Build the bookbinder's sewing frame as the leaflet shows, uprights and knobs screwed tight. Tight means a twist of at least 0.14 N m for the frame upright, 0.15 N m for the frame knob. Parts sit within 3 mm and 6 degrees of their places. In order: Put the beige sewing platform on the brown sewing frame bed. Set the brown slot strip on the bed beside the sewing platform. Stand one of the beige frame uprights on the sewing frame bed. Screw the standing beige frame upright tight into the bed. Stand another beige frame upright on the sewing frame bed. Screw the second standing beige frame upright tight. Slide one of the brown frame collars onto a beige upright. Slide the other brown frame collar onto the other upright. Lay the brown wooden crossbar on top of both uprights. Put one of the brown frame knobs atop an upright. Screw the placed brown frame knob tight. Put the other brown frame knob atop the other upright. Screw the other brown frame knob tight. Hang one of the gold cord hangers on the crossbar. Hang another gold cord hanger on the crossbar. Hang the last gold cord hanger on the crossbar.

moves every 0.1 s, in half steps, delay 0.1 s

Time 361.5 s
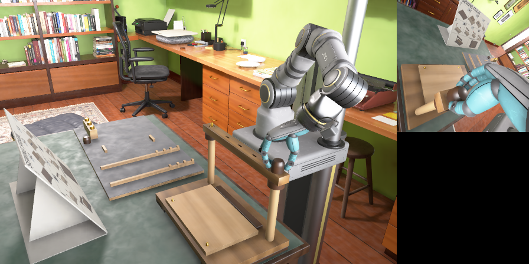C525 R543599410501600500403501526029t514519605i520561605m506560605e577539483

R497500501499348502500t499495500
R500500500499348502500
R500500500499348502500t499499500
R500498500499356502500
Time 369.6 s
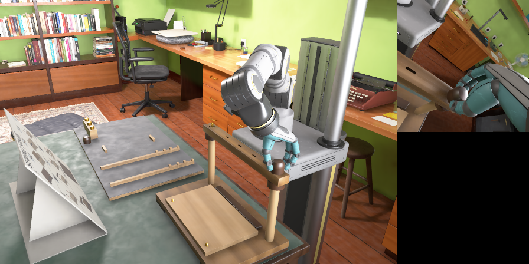C525 R543599409500600500596500529023t513522604i520557605m505557605e547554471

R499498502500508500500t502518495i499491498m500493498
R499498502500544500500t502519494i499490497m500492497e511460529
R499498502500590500500t502517495i499491498m500494498
R499498502498626499500t501513496i499493498m500495498
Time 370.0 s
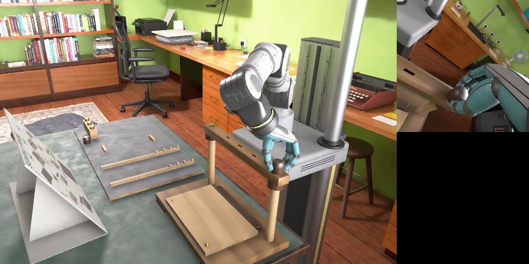C525 R543599409500600500599500513021t512522604i520557605m505556604e549550474

R499498502498646499500
R499498502498652499500t502516495i499492498m500494498
R499498502499654497500t502519495i499491498
R499498502499654497500t503521494i499490498m500493498
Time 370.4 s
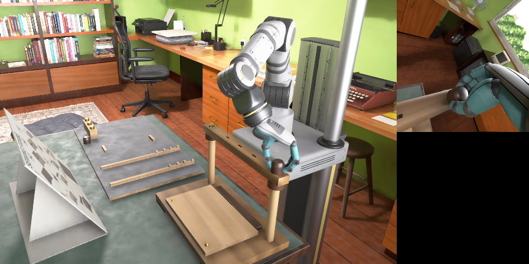C525 R543599409500600500580500439022t512522604i520556605m505556604e555535490

R499498502499652497500
R499498502500640500500t504521493i498491497
R500498500500628500500t504519494
R498498499497616501500t504517495m499494498
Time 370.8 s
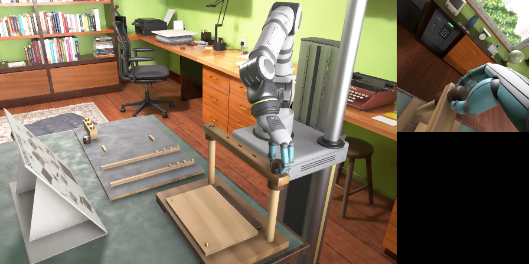C525 R543599409501600502515501401021t511523604i520556605m506556605e562529504

R501498498497610501500
R501498498497606501500t504519494m500493497
R500498496497604501500
R497496497497600501500
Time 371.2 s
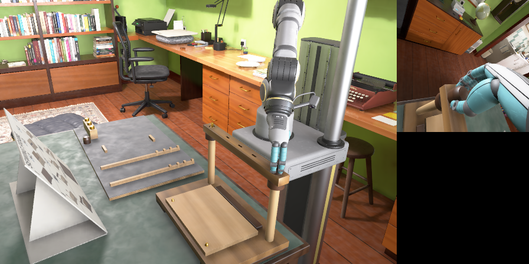C525 R543599409502600501458502409021t511523604i520556605m505556605e566528507

R497496497498596504500e535510465
R497496497498594504500
R497496497500594504500
R496496498501594503500t506520493m499492497
